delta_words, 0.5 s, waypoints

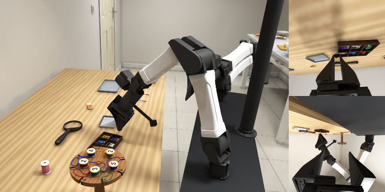R 241 478 1046, -65 27 -71, 71 -10 -70, 75. L -80 556 918, -54 83 17, -29 0 -96, 16. Camera 609, 1 41 91, 100 -3 0

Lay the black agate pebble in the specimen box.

R right 0 L left 29 down 7 near 65 cw 3 tipright 1 close 1
